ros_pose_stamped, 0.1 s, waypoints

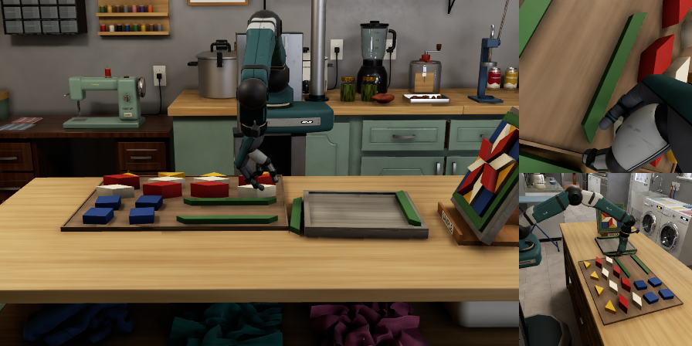R 641 -69 70, 1 60 -80, -44 -72 -54, 18, tips 15 24 125, 15 70 126, 6 43 74. Base. Camera 2085 -188 506, -96 7 -27, 7 100 -1
pose: {position: {x: 0.6410, y: -0.0691, z: 0.0705}, orientation: {x: -0.925, y: 0.216, z: 0.065, w: 0.307}}
gripper: {position: 0.0177}
thumb: {thumb_x: 0.0152, thumb_y: 0.0239, thumb_z: 0.1246}
index: {index_x: 0.0151, index_y: 0.0699, index_z: 0.1256}
middle: {middle_x: 0.0062, middle_y: 0.0432, middle_z: 0.0737}
base: {forward: 0.0000, left: 0.0000, turn_left: 0.000}

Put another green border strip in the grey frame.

pose: {position: {x: 0.6423, y: -0.0963, z: 0.0697}, orientation: {x: -0.848, y: 0.477, z: 0.047, w: 0.226}}
gripper: {position: 0.0176}
thumb: {thumb_x: 0.0154, thumb_y: 0.0242, thumb_z: 0.1239}
index: {index_x: 0.0150, index_y: 0.0694, index_z: 0.1256}
middle: {middle_x: 0.0061, middle_y: 0.0433, middle_z: 0.0746}
base: {forward: 0.0005, left: 0.0000, turn_left: 0.000}
